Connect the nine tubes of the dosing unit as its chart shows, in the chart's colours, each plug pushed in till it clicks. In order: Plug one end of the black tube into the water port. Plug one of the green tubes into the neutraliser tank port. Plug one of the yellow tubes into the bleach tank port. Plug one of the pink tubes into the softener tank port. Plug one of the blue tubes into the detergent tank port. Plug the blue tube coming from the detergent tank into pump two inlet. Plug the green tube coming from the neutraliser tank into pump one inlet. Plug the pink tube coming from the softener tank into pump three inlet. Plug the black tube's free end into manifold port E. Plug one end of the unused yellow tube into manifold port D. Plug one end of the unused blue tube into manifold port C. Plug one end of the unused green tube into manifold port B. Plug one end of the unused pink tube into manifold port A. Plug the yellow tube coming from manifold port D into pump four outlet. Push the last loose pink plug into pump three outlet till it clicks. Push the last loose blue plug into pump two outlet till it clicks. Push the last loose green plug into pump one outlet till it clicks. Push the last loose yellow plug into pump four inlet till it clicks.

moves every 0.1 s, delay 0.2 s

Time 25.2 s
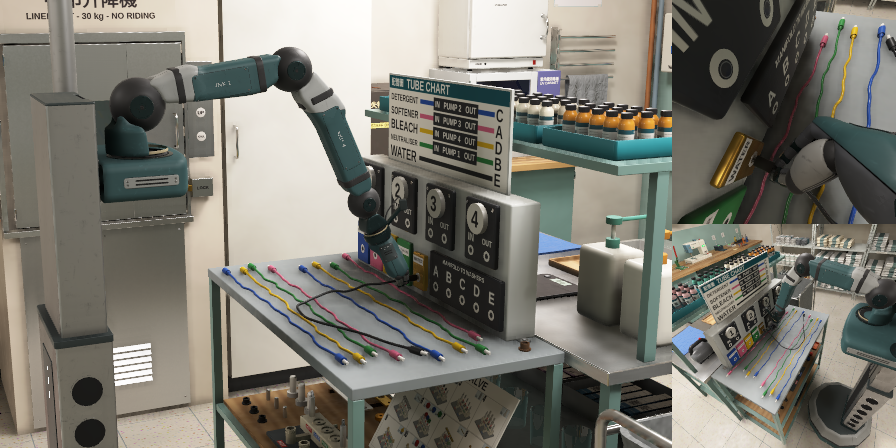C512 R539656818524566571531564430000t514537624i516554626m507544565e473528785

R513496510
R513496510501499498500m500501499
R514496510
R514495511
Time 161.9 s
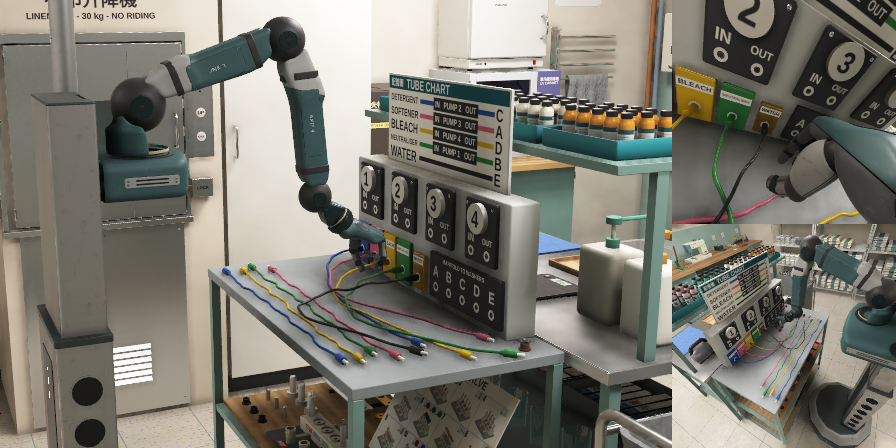C512 R521645798511598514598487514011t515528624i515565625m506543574e470511778

R513500451469478491500
R513500451469479491500
R513504450471482493500
R514508448474486495500
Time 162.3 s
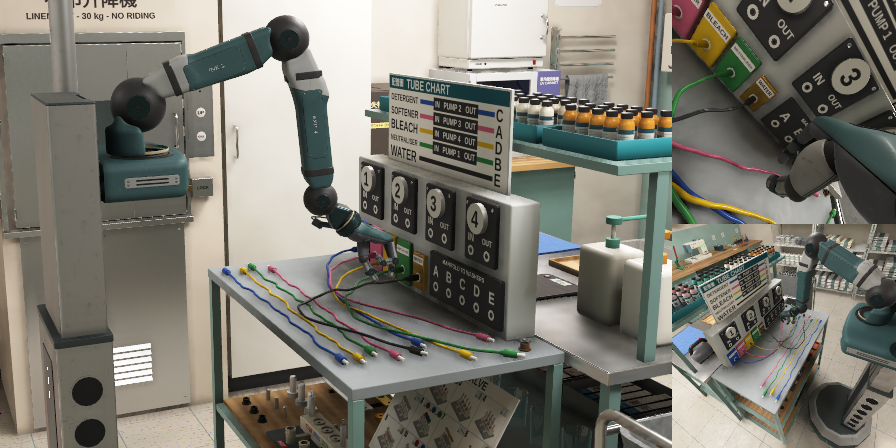C512 R527645777527594478586487549011t515528624i515565625m506543574e473512768

R514513451481493497500
R512517455489499498500
R511519459494503499500
R511519462497505500500
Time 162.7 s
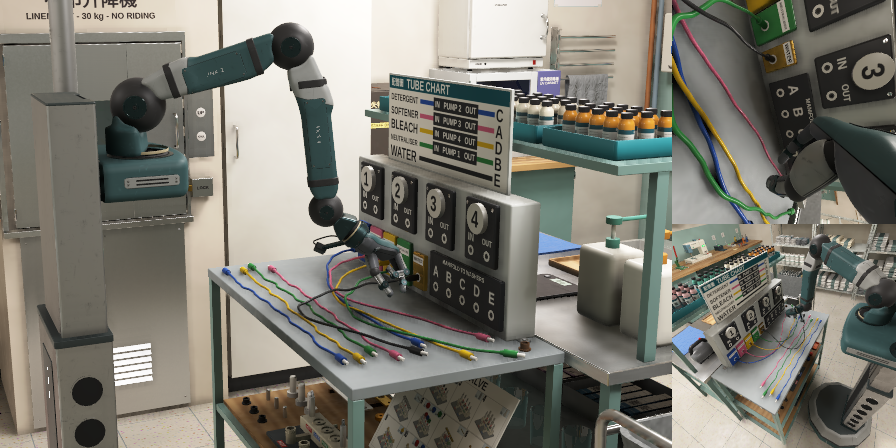C512 R533650756535583457579498561011t515528624i515565625m506543574e476518758

R509517469499505500500
R507513477500505500500
R503507487
R501502495
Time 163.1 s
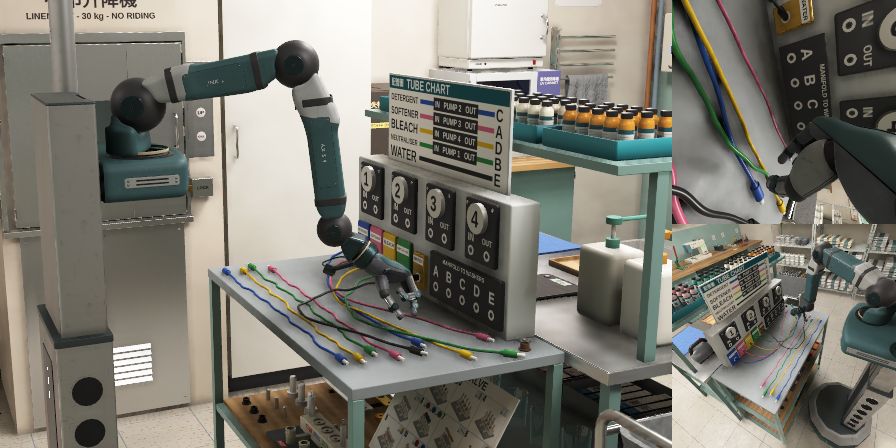C512 R537656744533582452583500556011t515528624i515565625m506543574e478526751

hold
hold
R502507496
R504514492499501499500
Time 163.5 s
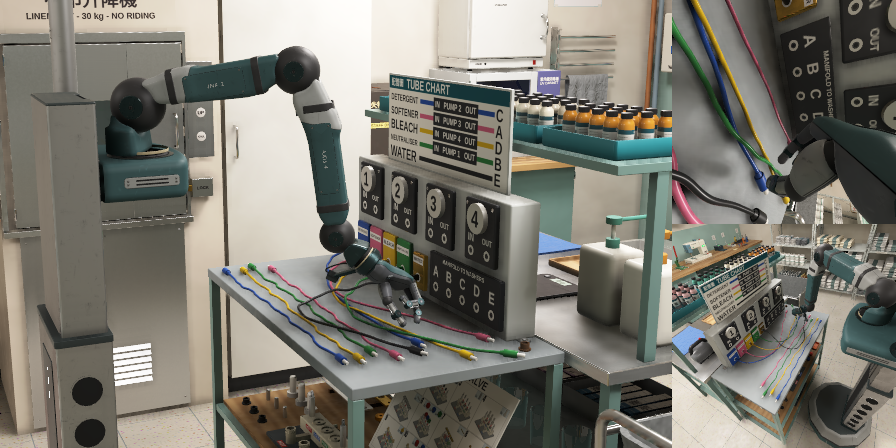C512 R538657742532582452583500555011t515528624i515565625m506543574e478526750

R505518490
R504518490498501499500
R503514492
R503509494
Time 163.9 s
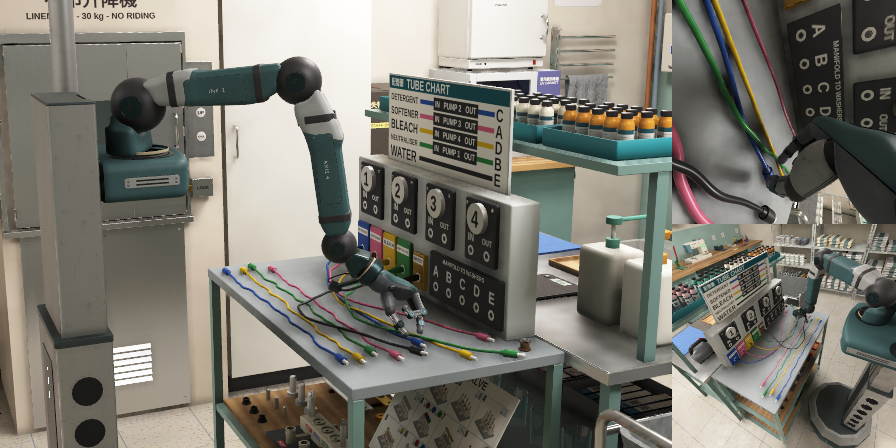C512 R540665737532580450584500554011t515528624i515565625m506543574e479533748

R503506496
R502505497500501500500
R501504498
Rt501503499i500497499
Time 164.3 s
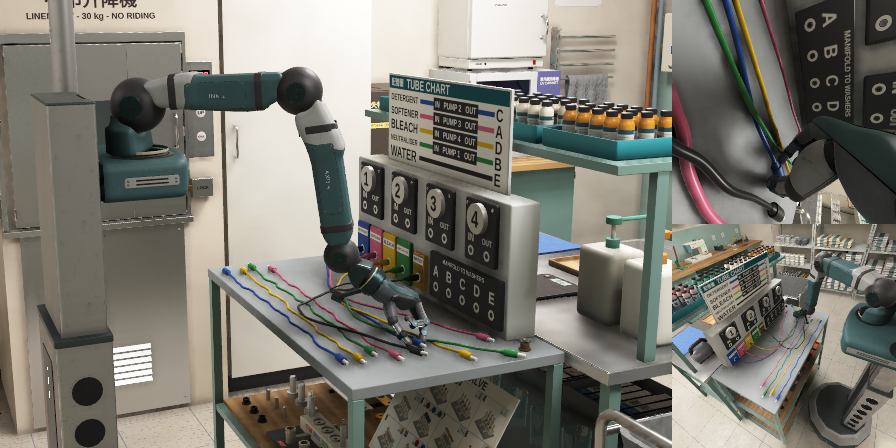C512 R541667736532580450584500554011t514528624i515565625m506543574e480537747

Rt502509498i502492498m500500497
Rt502514496i502487496
Rt502515496i502485496m500500497
Rt502508498i502491498m500500497
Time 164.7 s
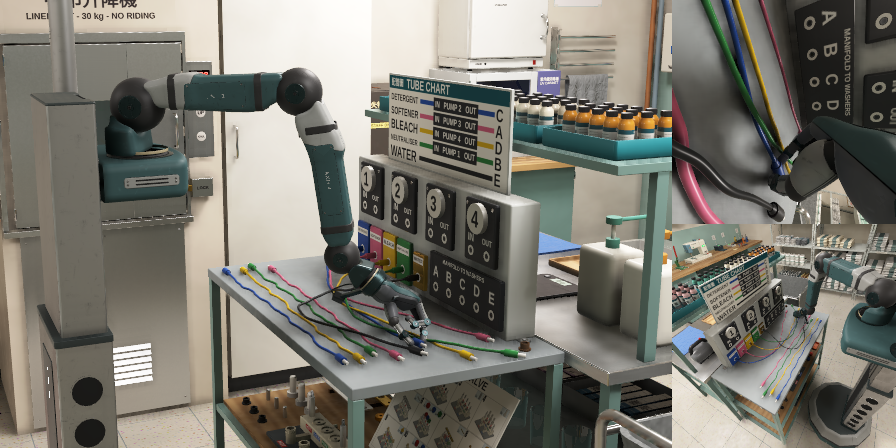C512 R541667736532580450585499553003t515534623i516561624m506544572e480537747

Ri502490497m500500497
Rt502517494i503481493m500500497
Rt503523491i504476490m500500497
R499502499m500500497
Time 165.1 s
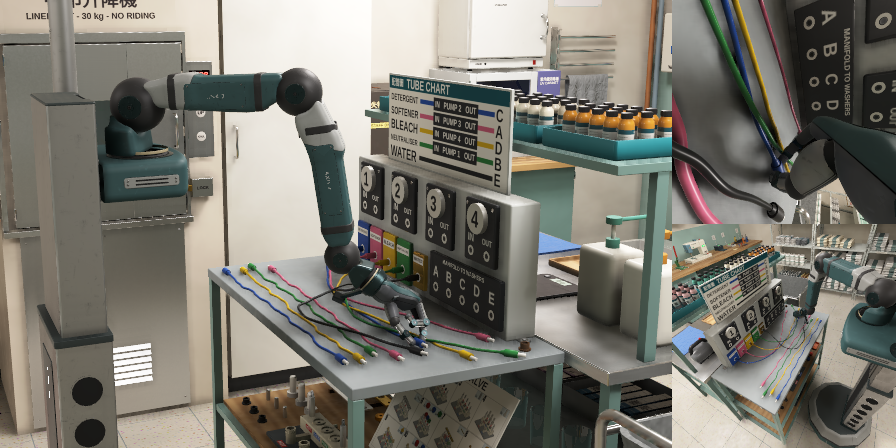C512 R541667736533580450585499553002t515535623i516560624m506544568e480537747

Rt503523491i504476490m500500497
R497503501i501476489m500500497
R498502501i501475489
R499499500t504524490m500501498
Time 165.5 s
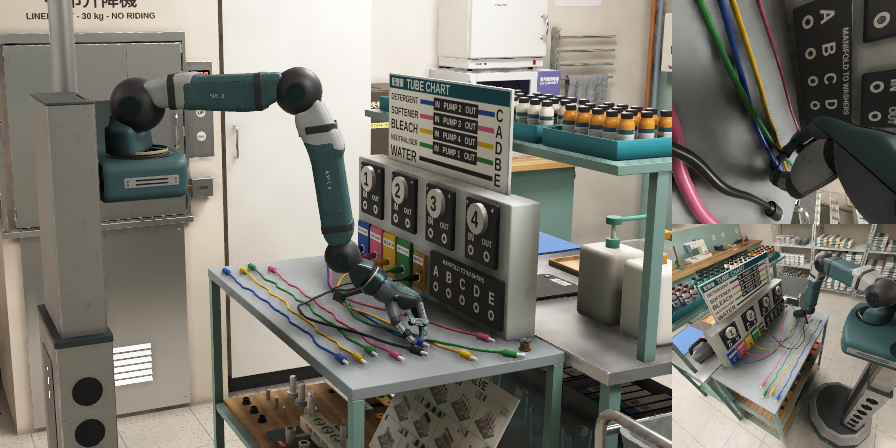C512 R541666736532580450585499553001t514536623i517560625m506544565e480537746

R499498500
R499497500t504522491i502477490
R500496500t502514495i500484494m500501499
R500497500t502510497i500489496
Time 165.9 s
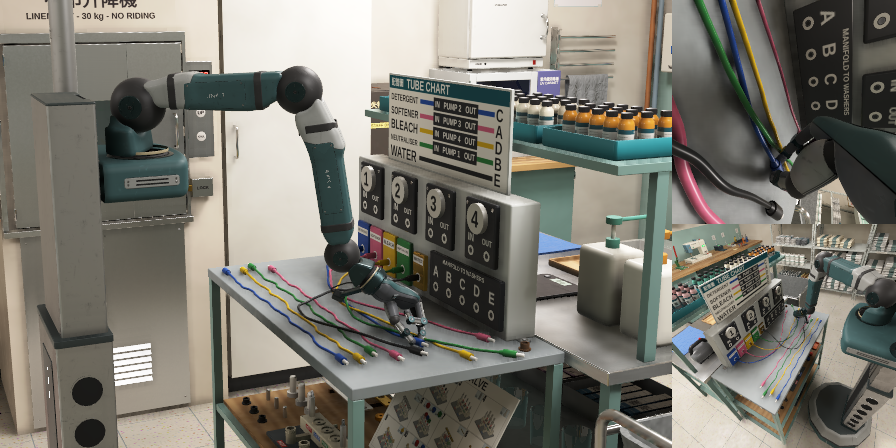C512 R541666736532580450585500553002t514536623i518560625m506545563e479536746

R500498500
hold
hold
R497490499
